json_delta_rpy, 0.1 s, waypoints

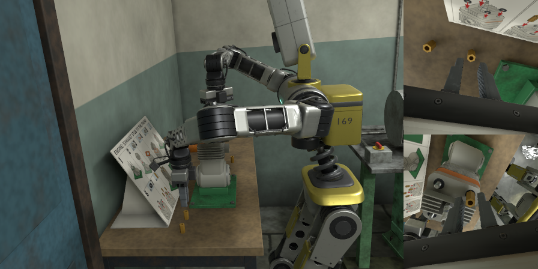R 330 -76 264, 0 0 -100, -83 -56 0, 23. L 438 149 67, 0 0 -100, 0 -100 0, 25. Base. Camera 234 1195 616, 12 -95 -30, -99 -10 -8

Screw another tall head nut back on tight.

{"right": {"position": {"x": -0.3, "y": 0.3, "z": -0.6}, "rotation": {"roll": 0.0, "pitch": 0.0, "yaw": 16.6}}, "left": {"position": {"x": -0.1, "y": -0.6, "z": 0.2}, "rotation": {"roll": 0.0, "pitch": -0.2, "yaw": -0.3}}, "base": {"forward": 0.5, "left": 0.0, "turn_left": 0.0}}
